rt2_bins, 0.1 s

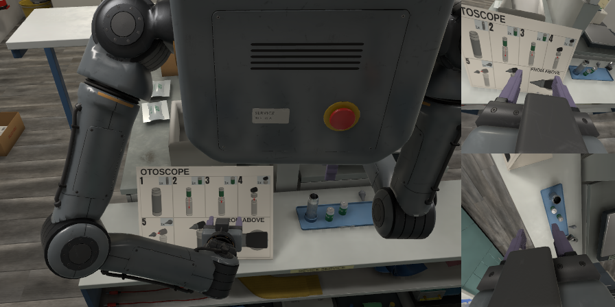R 339 -158 300, 0 0 -100, 100 0 0, 55. L 171 132 250, 90 -1 -44, -1 -100 0, 63. Base. Camera -554 64 1077, 78 5 -63, 5 -100 -2

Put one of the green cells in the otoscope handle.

0 128 128 128 128 128 128 106 128 128 128 128 128 128 83 134 109 131
